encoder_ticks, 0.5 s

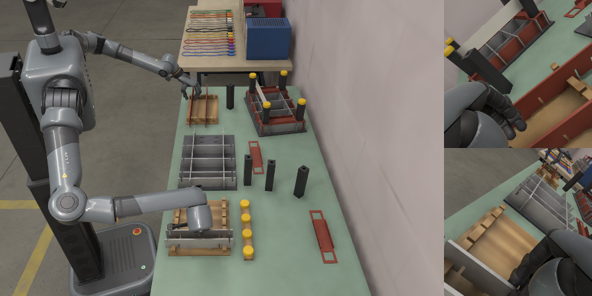R joints -14 57 3 96 94 -73 -80, 389 -442 60, 0 0 -100, 32 95 0, 0, tips 16 38 123, 24 52 125, 6 53 124, -13 53 122. L joints 19 70 -43 94 61 -32 11, 579 381 84, 0 0 -100, -95 32 0, 30, tips 17 -24 124, 26 -70 125, 6 -70 125, -15 -70 121. Torso joints 785. Base. Camera 239 -1153 1044, 24 73 -64, 95 -32 -1
1892,2700,2079,3137,3118,1215,1135,0,16,38,123,24,52,125,6,53,124,-13,53,122,2264,2839,1555,3121,2745,1687,2170,30,17,-24,124,26,-70,125,6,-70,125,-15,-70,121,785,0,0,2048

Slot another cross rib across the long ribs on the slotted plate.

1858,2736,2139,3207,3145,1189,1190,0,20,65,112,23,36,117,6,49,121,-13,47,119,2264,2840,1555,3121,2747,1688,2168,30,17,-23,124,26,-71,125,6,-70,125,-15,-70,120,785,0,0,2048
